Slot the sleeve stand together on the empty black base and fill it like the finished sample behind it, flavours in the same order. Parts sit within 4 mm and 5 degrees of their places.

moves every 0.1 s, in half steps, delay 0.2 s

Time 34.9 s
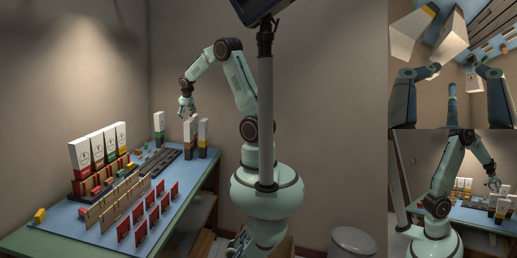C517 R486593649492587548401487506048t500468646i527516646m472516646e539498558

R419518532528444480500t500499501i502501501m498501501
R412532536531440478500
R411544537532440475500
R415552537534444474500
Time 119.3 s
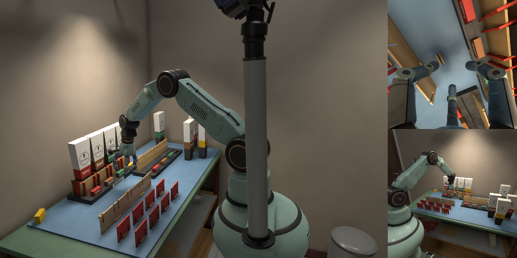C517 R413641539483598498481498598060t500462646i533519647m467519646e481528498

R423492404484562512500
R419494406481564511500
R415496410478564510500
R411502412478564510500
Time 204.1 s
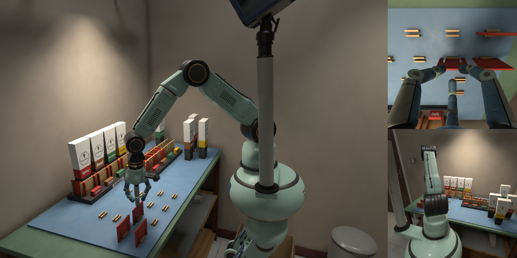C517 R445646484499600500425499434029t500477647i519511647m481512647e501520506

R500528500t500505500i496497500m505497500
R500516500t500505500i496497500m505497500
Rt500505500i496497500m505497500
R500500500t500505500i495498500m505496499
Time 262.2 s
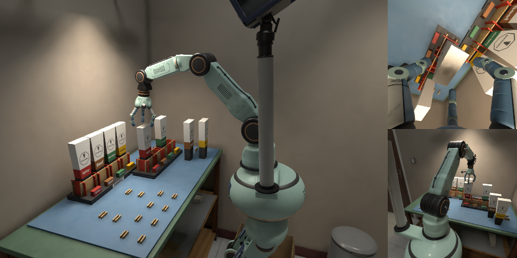C517 R432593597491600502406491532093t500446647i547527647m453527647e513513555

R593490558508500502500
R602492562508500502500
R603492564508500502500
R601494565508500502500
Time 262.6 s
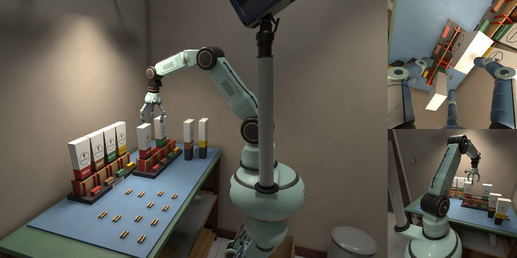C517 R449591608489599505406488532093t500445647i547527647m453527647e525504555

R602494566509498500500
R602496566509498500500
R602498566510500501500
R601500565510500501500
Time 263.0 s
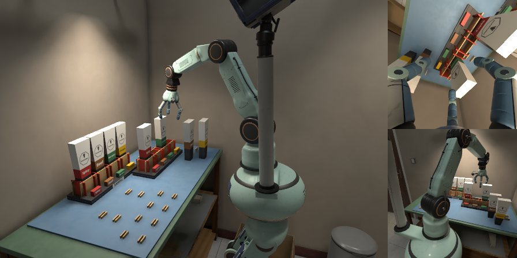C517 R471589622488599511406485530093t500445647i547527647m453527647e537498555

R603502568510498501500
R602508566510498501500
R599512566511500503500
R593520562511500503500
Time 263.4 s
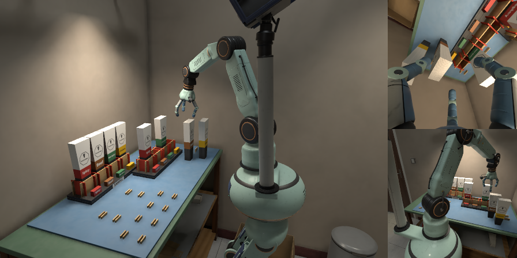C517 R494589637486597518406481528093t500445647i547527647m453527647e545496557

R586530559513500502500
R561538543510500501500
R534542527507500501500
R512536514
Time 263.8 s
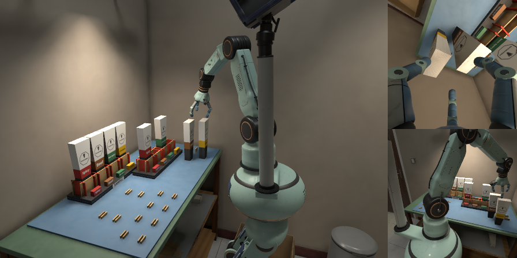C517 R513594650483595525406477526093t500445647i547527647m453527647e550496561

R501526506
R499512503
hold
R499500498
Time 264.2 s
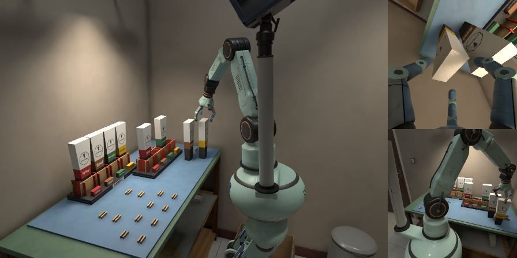C517 R516601653483595527406476525093t500445647i547527647m453527647e550498564

hold
hold
hold
R497520506t500512500i490494500m510494500
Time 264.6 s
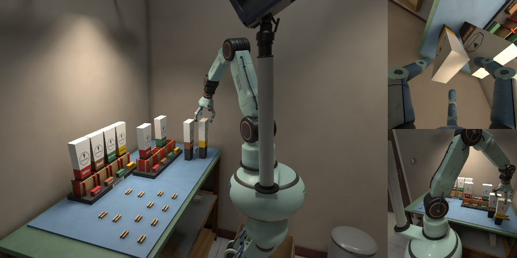C517 R516601653483595527406476525093t500445647i547527647m453527647e550498564

R493542511
R492550509t500511500i490494500m510494500
R496540505t500512500i490494500m511494500
R499524503t500512500i489494500m511494500
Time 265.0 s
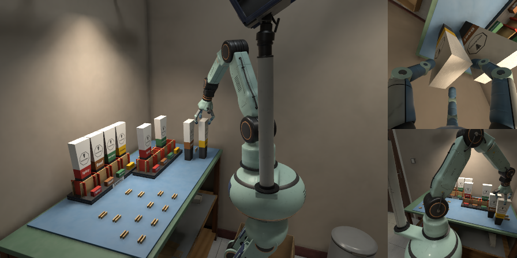C517 R515608654483595527406476525072t500457647i538522647m462522647e548500568

Rt500498500i489494500m511494500
Ri489494500m510494500
Rt500508498i495497498m505496498
Rt500517496i493495495m508495495
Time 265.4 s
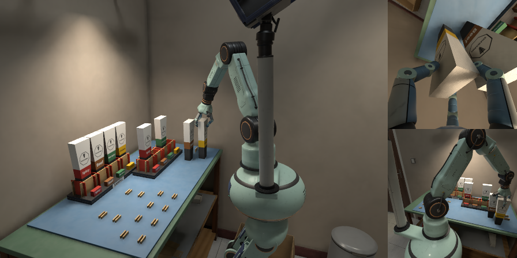C517 R515611655483595527406476525052t500459647i526516647m473516647e547501570

Rt500520495i490493494m512493493
Rm511491494
Rm508490495
Ri494492497m505490497
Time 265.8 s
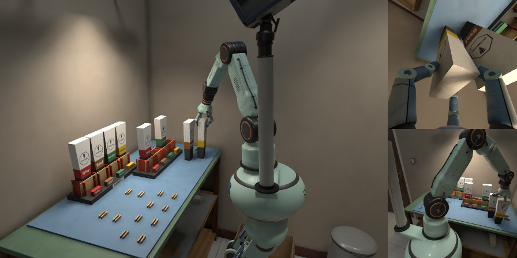C517 R515612655483595527406476525043t500464647i521516644m479517644e547502570

hold
hold
hold
R499476498m504489497
R499454498
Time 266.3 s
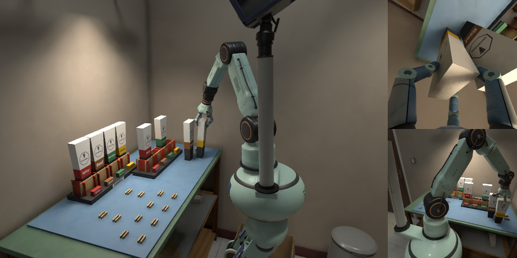C517 R514612655483595527406476525043t500464647i521516644m479517644e547502570

R500440500
R502434499t500517495i496491497
R502440499
R500454500
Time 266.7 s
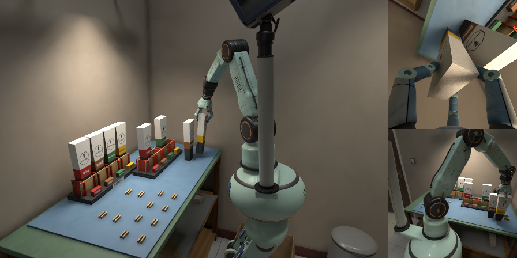C517 R515600655483595528406476525043t500464647i521515644m479516644e549498565

R498476501
Rm504489498
R500498500
hold
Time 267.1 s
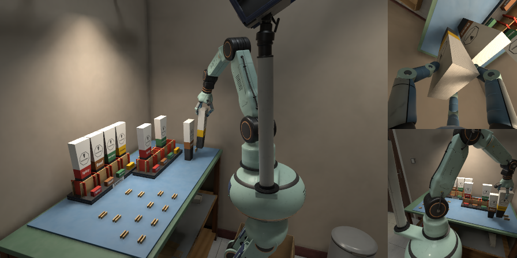C517 R514594655483595527406476525043t500464647i521515644m479516644e550497563

R502494496
R512474481i497491498m504489497
R526450465
R536428450
